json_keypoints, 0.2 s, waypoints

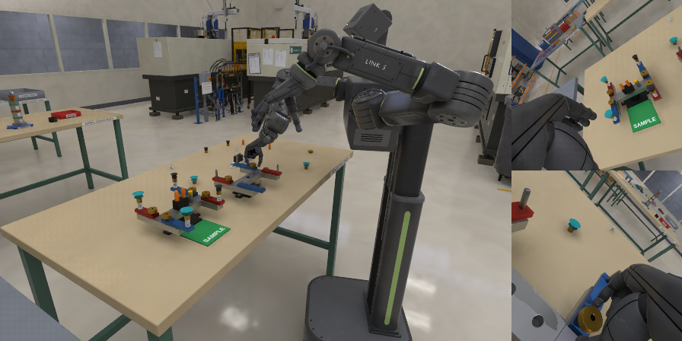R 476 10 85, 0 0 -100, 97 -26 0, 23, tips 12 15 104, 13 64 106, 6 36 62, -9 34 53, -18 34 48. L 317 472 350, 0 0 -100, -100 0 0, 81, tips 13 10 103, 18 -89 104, 3 -89 105, -11 -90 102, -24 -88 86. Base. Camera 220 1203 521, 19 -91 -36, -98 -20 0
{"right": {"points": [475.5, 9.9, 204.6, 455.3, 15.2, 84.5, 496.5, 4.1, 84.7], "thumb": [12.3, 14.8, 104.3], "index": [12.5, 63.8, 105.7], "middle": [5.5, 36.4, 61.8], "ring": [-8.6, 34.4, 53.3], "little": [-18.2, 33.5, 47.9]}, "left": {"points": [317.5, 472.2, 469.5, 267.0, 472.0, 349.6, 367.6, 472.0, 349.4], "thumb": [12.6, 10.3, 103.3], "index": [17.8, -89.0, 104.3], "middle": [3.4, -89.5, 105.3], "ring": [-10.6, -90.1, 102.1], "little": [-23.7, -87.8, 85.8]}, "base": [0.0, 0.0, 0.000]}

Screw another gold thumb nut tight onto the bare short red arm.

{"right": {"points": [475.3, 9.3, 205.8, 454.6, 14.6, 85.7, 496.6, 3.4, 85.9], "thumb": [12.4, 13.9, 104.3], "index": [12.5, 64.7, 105.2], "middle": [5.5, 36.1, 62.6], "ring": [-8.7, 34.4, 54.2], "little": [-18.0, 33.5, 48.3]}, "left": {"points": [317.6, 472.1, 469.6, 267.0, 471.8, 349.7, 367.6, 471.8, 349.5]}, "base": [-0.1, 0.0, 0.000]}
